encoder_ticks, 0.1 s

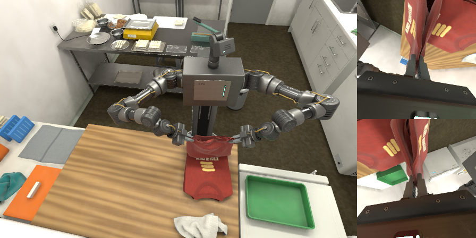R joints 86 46 -65 120 -66 27 91, 433 -115 259, -15 71 -69, -98 0 21, 6. L joints 106 47 -96 121 -43 29 96, 432 105 258, -15 -71 -69, 98 1 -21, 7. Torso joints 773. Base. Camera 968 -126 1143, -60 -6 -79, -6 100 -3
3025,2570,1309,3413,1299,2358,3087,6,3248,2585,961,3427,1556,2373,3141,7,773,0,0,2048

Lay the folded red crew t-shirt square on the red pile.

3015,2554,1289,3359,1289,2365,3044,5,3228,2569,948,3385,1554,2385,3111,6,773,0,0,2048
